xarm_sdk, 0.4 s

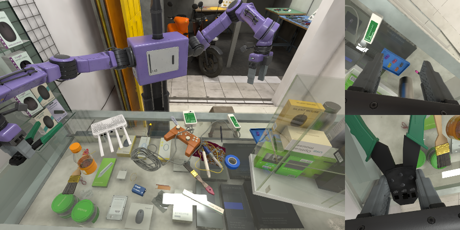R 503 -659 1163, -1 0 -100, 48 87 0, 42. L 530 320 1225, 18 1 -98, -4 100 0, 60. Base. Camera 989 -319 1608, -68 30 -67, 40 91 -1
right.set_servo_cartesian([502.8, -659.4, 1162.9, 180.0, -0.4, 151.0])
right.set_gripper_position(380)
left.set_servo_cartesian([530.5, 320.3, 1224.8, -179.9, 10.2, -177.5])
left.set_gripper_position(546)
base.move(0.0, 0.0, 0.0)

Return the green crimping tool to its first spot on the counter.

right.set_servo_cartesian([494.1, -682.1, 1088.2, 180.2, -0.5, 150.9])
right.set_gripper_position(290)
left.set_servo_cartesian([530.2, 320.8, 1224.9, -179.9, 10.2, -177.5])
